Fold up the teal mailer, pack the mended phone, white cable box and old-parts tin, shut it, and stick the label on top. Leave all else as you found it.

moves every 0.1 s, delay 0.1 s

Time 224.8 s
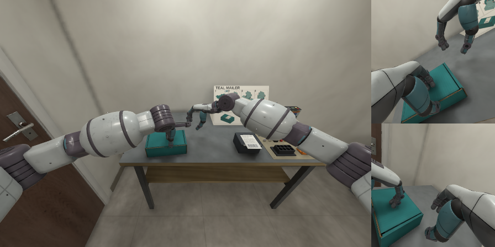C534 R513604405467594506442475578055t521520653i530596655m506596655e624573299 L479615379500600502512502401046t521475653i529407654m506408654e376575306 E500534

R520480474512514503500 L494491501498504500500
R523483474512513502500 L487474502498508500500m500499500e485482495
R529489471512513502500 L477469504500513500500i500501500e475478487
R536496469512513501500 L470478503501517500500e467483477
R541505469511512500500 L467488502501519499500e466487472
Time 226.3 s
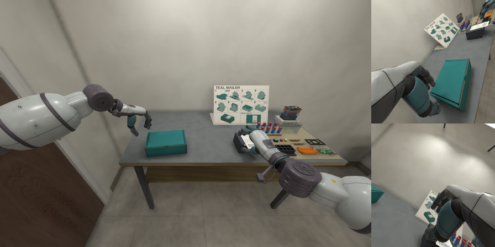C534 R572604360490567573494426567055t521520653i530596655m506596655e664572226 L442598383503600505439506421050t521477654i530406655m506407654e345560278 E500534

R546517474510511499500
R532512482507508499500
R514506493
hold
R502502501499502499500
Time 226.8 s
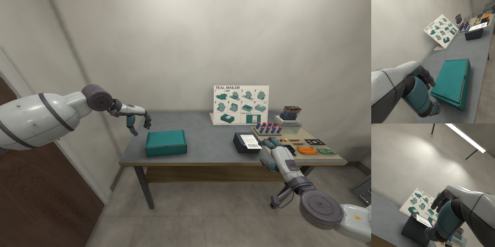C534 R590609349501557582502418557055t521520653i530596655m506596655e668560217 L441598383503600505439506421050t521477654i530406655m506407654e345560278 E500534

hold
hold
hold
hold
R501501501
L501501500
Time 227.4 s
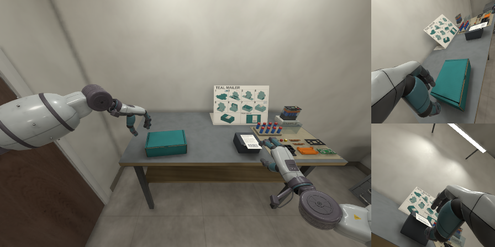C534 R590610349503558582502418558055t521520653i530596655m506596655e668560217 L441598383503600505439506421050t521477654i530406655m506407654e345560278 E500534

R501501500
hold
hold
R500507506t500501500i500499500m500499500
R500515512500499500500t500504500i500495500m500495500
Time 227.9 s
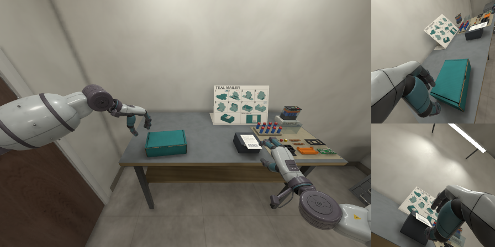C534 R591610350503558582502418558055t521520653i530596655m506596655e668560217 L442598383503600505439506421050t521477654i530406655m506407654e345560278 E500534

R501518515t500508500i500492500
R501516516t500504500i500495500m500495500e495521506
R501512518t500504500i500495500m500495500
R500508521t500503500i500496500m500495500
R500505522
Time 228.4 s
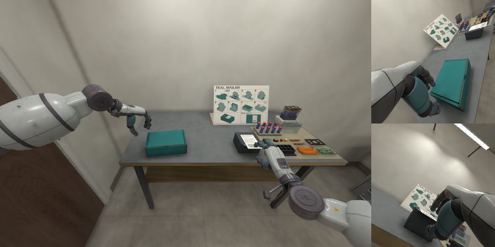C534 R591618359502557582501418557041t521527653i530588655m506588655e665572219 L442598383503600505439506421050t521477654i530406655m506407654e345560278 E500534

R500503521m500499500
R500501513t501509499i500494499m500497499
Rt500502500i500500499m500499500
Rt500504499i500498499m500498499
Rt499497501i500503501m500501501
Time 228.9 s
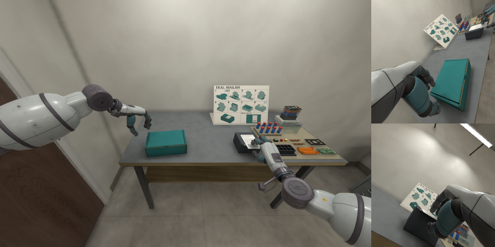C534 R591619366502558582501418558031t522533653i530583654m506585654e662579222 L442598383503600505439506421050t521477654i530406655m506407654e345560278 E500534

Rm500501500
L500500500
Rt500503500i500497500m500497500
Rt500507500i500494500m500496501
Ri500494500m500496501
Rt500506500i500494500m500495500
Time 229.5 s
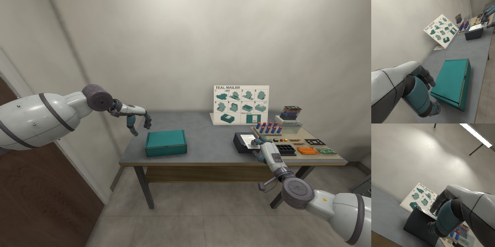C534 R591619366502557582501418557026t521535654i530581655m506582655e662579222 L442598383503600505439506421050t521477654i530406655m506407654e345560278 E500534

Rt500505500i500494500m500494500
Rt500505500i500494500m500494500
Rt500505500i500494500m500494500
Rt500506500i500494500m500494500
Rt500506499i500494499m500494499
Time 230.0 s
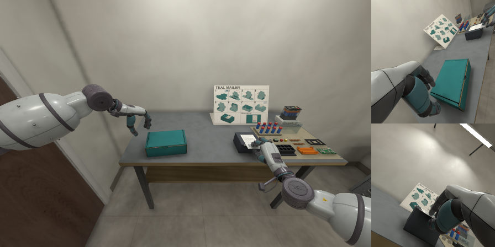C534 R591619366502557582501418557010t521543654i530572655m506574655e662579222 L442598383503600505439506421050t521477654i530406655m506407654e345560278 E500534

Rt500506499i500499499m500494499
Rt500505500m500499499
Rt500504499i500496499m500497499
Rt501506498i500494499m500496498
Ri500493499m500495498
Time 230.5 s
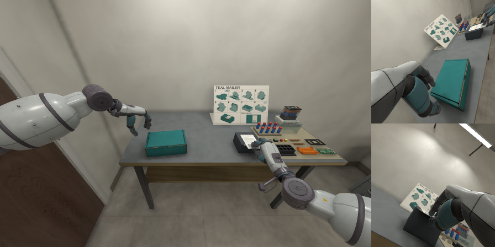C534 R591619366502557582501418557004t521547654i530570655m506572655e663579222 L442598383503600505439506421050t521477654i530406655m506407654e345560278 E500534

R500500500
R500497498
R500494496t500506498
R500492494t500507498
R500488492t500507498i499493498
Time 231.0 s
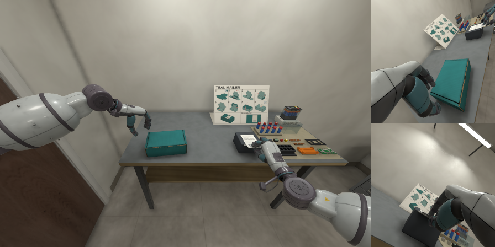C534 R591617365502557582501418557000t522549653i530568655m506569654e663578222 L442598382503600505439506421050t521477654i530406655m506407654e345560278 E500534

R500484490t500507498i499494498
R500481489t501507498i500494498m500497500
R500478487t501508497i500494497m500496499
R497470486t501509497i500493497
R490460487t501510497i499492497m500496498
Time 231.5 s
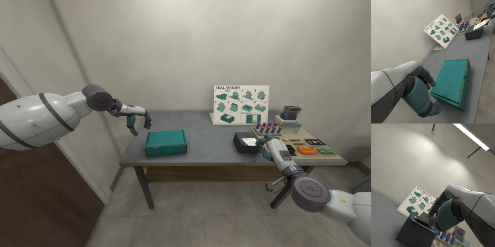C534 R591607359502558582502418557000t521550652i530566654m506568655e666568219 L442598383503600505439506421050t521477654i530406655m506407654e345560278 E500534

R477462493500500502500t501511496e501493505
R460477503500501503500e490536518
R449491512500501504500t502513496i500491496m501495498e479567530
R445498516500501504500e471574537
R445499516500501504500t502514495i500489496e465569540
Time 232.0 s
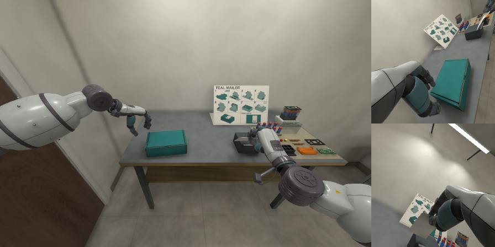C534 R573594360500558582506419558000t521551652i530566654m506568654e663575226 L442598383503600505439506421050t521477654i530406655m506407654e345560278 E500534

R445498514500501504500e460562542
R445498513500501504500t501516494i499488495m500494497e456556542
R445498514500501504500e452549542
R445499515500501504500t502518493i499487494m500493497e449543541
R445499514500501504500e447538540
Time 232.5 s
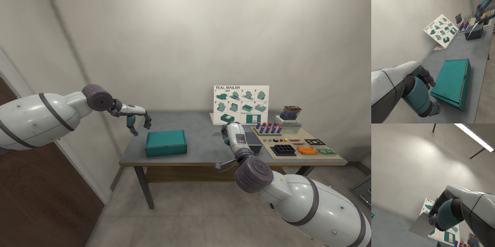C534 R544594368498558581513420558000t521551652i530565654m506568654e642608249 L442598383503600505439506421050t521477654i530406655m506407654e345560278 E500534

R445498514500501504500t502519492i500486494e446533538
R445498514500501504500e444528535
R446498514500501504500e444524533
R446499514500501504500e443520530
R445498514500501504500e443516528
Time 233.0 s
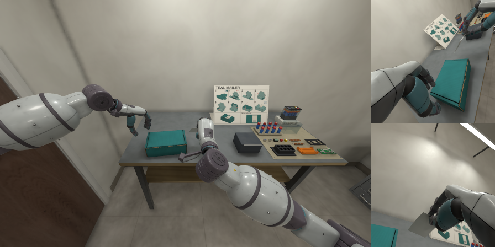C534 R515593376496558581521421558000t522551652i531565654m505568655e612625269 L442598383503600505439506421050t521477654i530406655m506407654e345560278 E500534

R445497514500501504500e443512526
R446499513500501504500e444509523
R446498514500501504500e445506521
R450505514500501504500e450505515
R458517514500501504500e460506507
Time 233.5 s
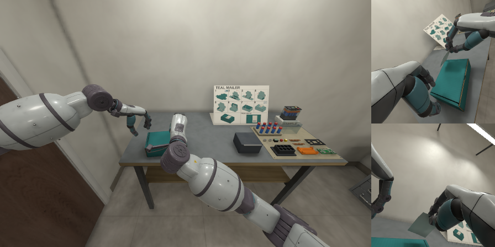C534 R486592384493558581528423557000t522551652i531565654m505568655e582631283 L442598383503600505439506421050t521477654i530406655m506407654e345560278 E500534

R472520511
R488511505
R499502501
hold
hold
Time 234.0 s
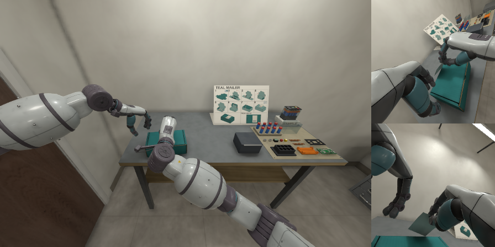C534 R476598388492558581530424557000t522551652i531565654m505568655e569633286 L442598383503600505439506421050t521477654i530406655m506407654e345560278 E500534

R500501498501496495500i498485494 L508502504499504500500t501495499i500505499m500503500
R500501496502492490500 L517503508499507501500t501492499i500508499m500507500
R502503495502491488500 L523503510499508501500t500489500i500510500m500510500
R503506494501491489500 L522503510499508501500t500490500i500510500m500511500
R501509494500494493500e519494500 L520503510500508500500t500498500i500501500m500501500
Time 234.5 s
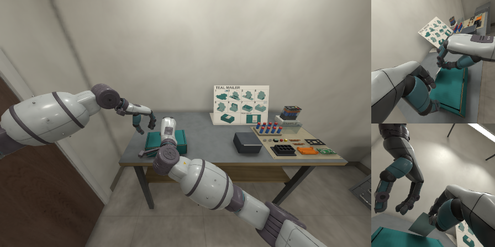C534 R476599386492557582514419558000t521551652i530565654m505568655e576630286 L449599385503600503431504427032t521468653i530415655m506415654e349562283 E500534

R500511494e510499497 L520503510500508500500t501488497i500508498m500505499
R500513492e505505493 L520503510500508501500t500499500i500502500m500502500
R501515490500500500500e505507490 L521503509499508501500i500501500m500501500
R502517489 L521503509499508501500t501490498i500506499m500504499
R502517490 L521503510500508500500t500502500i500499500m500501500
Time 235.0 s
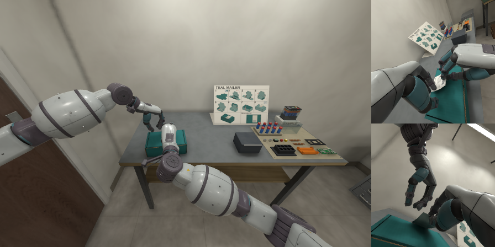C534 R476605382492557581508419558000t521551652i530565654m505568655e582631283 L460601390502600501421502439022t521462653i530421654m506419654e358564293 E500534

R501516492 L520504510500508501500t500497500i500501500m500501500
R500513495 L520504510500508501500t499506502i500497501e518500517
R500510497 L521505510500508500500e519501517
R501507498 L520507509499507500500e518501515
R501504499 L517511507499506501500e517504513
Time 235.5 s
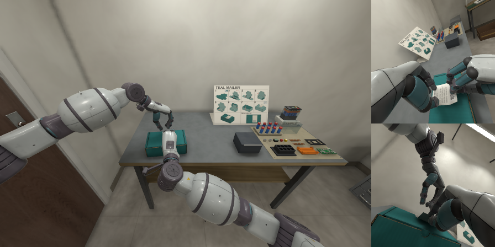C534 R477612379492557582508419558000t521551652i530565654m505568655e583634279 L471603395501600500413501451020t521462653i530421654m506421654e368565303 E500534

Rt502519493i499485493m501492496 L513515506500505501500
L507521504500503500500
R500501500 L502521502
L500518500
L500513500
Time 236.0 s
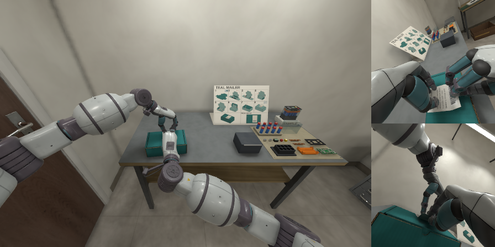C534 R477613378492557581508419558000t522550652i532564654m506568655e583634278 L475612397500600500410500457021t521462653i530421654m506421654e375569306 E500534

L500511500
L500511499
hold
L500511500t500501500
hold
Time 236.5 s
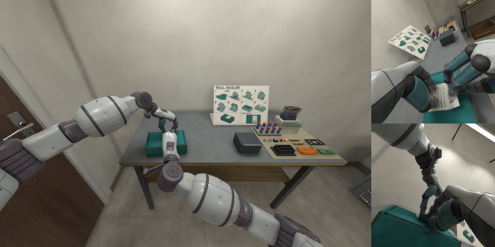C534 R477613379492557581508419558000t522550653i532564654m506568655e583634278 L475614398500600500410500456020t521462653i530421654m506421654e375571307 E500534

hold
Rt501515494i498489495m500494497 Lt500501500
Rt500505498i499496498m500498499
Rt500499500i500501500m500501500 Lt501502501
hold
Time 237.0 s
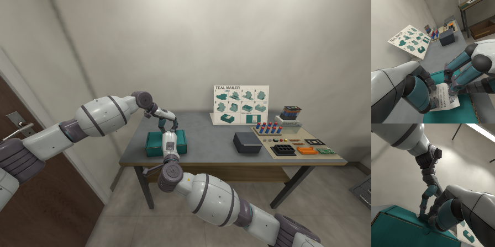C534 R477613379492557581508419558000t522549653i531564654m506568655e583634278 L475615398500600500410499456021t521462653i530421654m506421654e375571307 E500534

Rt500499500i501501500m500501500
Ri500501500m500501500
Rt500498500i500503500m500503500
Rt500493500i500508500m500506500
Rt499488500i499512501m500509500
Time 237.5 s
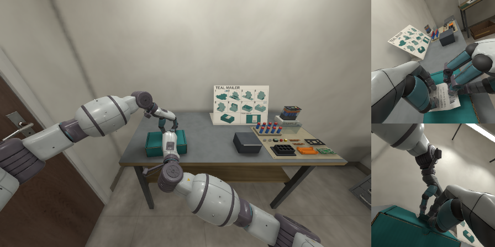C534 R477613379492557581508419558002t522546653i532567654m506571655e583634278 L475614398500600500410499456021t521462653i530421654m506421654e375570307 E500534

Rt499486500i499512501m500509500
Rt499486500
Rt499486500i499503500
hold
Rt499486502
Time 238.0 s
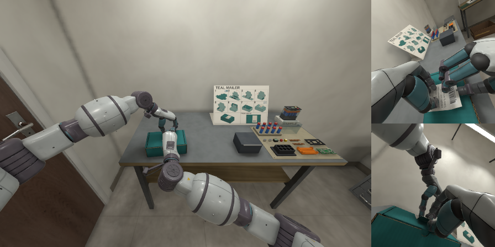C534 R477612379492557582508419558021t522538651i530580655m506581655e583634279 L475614398500600500410499456021t521463653i530421654m506421654e375571307 E500534

hold
R499501498t498486503
R499501497t498486503
R500501494 Lt501502501
R501501490t499487502e504500498
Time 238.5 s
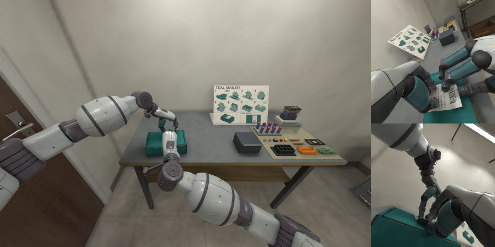C534 R477611379492557582508419557025t522535653i530580655m506581655e583634279 L475614398500600500410499456021t521463653i530421654m506421654e375571307 E500534

R501500486e505500497
R501500484t498488501
R501501486 Lt500502501
R501501488499500499500t498493501 L500510500
R502497487497500499500t500506500
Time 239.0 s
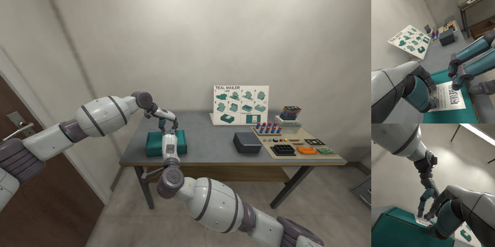C534 R477611372492557581508419558036t520524654i530580655m506581655e585635277 L475615398500600500410500456021t521463653i530421654m506421654e375571307 E500534

R502496487495500499500t501511499
R501497492496500500500t501510499e500499502 Lt500502501
R500500498498500500500
hold
Rt500501500
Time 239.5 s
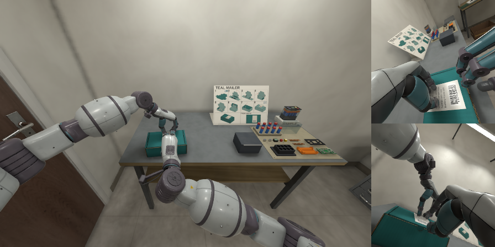C534 R478609367492561578508422562026t521534653i530580655m506581655e585635276 L475614398500600500410500456021t521463654i530421654m506421654e375571307 E500534

Rt500501500
R499501502 Lt501502500
R499501503
R499501504
hold
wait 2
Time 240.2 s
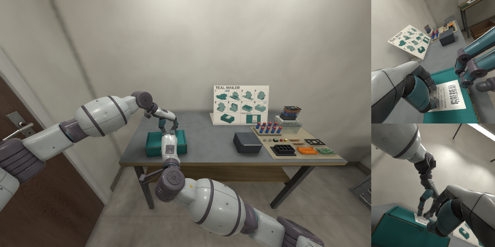C534 R478609368492561578508422562025t521535653i530580655m506581655e585635276 L475615398500600500410500456021t521463653i530421654m506421654e375571307 E500534

R511494503494496497500 Lt501502500
R522486505489491493500e532475514 L500509500
R531480507486489492500e542464519 L500501500
R534480507485489493500e544461518 L500493498t500501500
R540478508486490494500e547458513 L501492489t500496499i500502500m500501500
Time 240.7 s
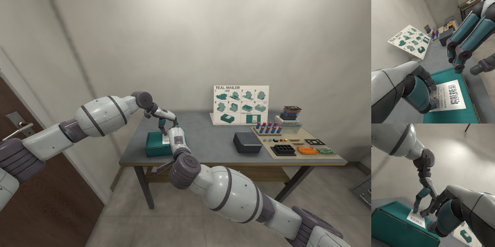C534 R487604368490574567493432573025t521535653i530580655m506581655e596627280 L475614397500600499410500457022t522464653i530421654m506421654e375570306 E500534

R546476509487492495500e549456508 L502496480t500490498i500505499m500502500
R550475510488494496500e548457502 L502507484t500500501i500499500m500500501
R551477511489495497500e545458497 L501515494t500503501i500498500
R552479513489496498500e543459493 L500513500i500497501m500499500
R548481513489496499500e538463492 L500508501
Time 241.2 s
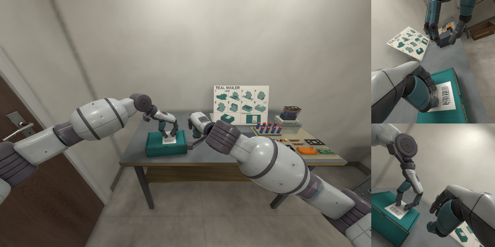C534 R512593373489587548478451584025t521535653i530580655m506581655e620605283 L476615392500600500410500456018t522460653i530422654m506421655e372571304 E500534

R530488509 L500500501t499503501
R511496504 L500493499t499503501
R500501501499500499500 L501492489e493494496
L502497480e489495492
L501507484t500499500
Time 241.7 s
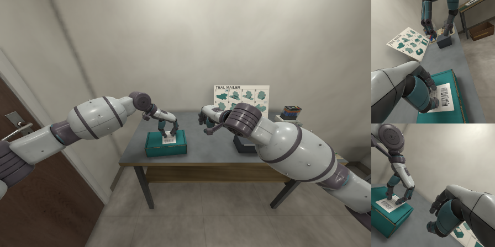C534 R522589374489591540475458587025t521535653i530580655m506581655e631595280 L477612388500600500410500456022t521464654i530421655m506421654e371570303 E500534

L500515494
L500513500
L500508501
L501501501
L501494500
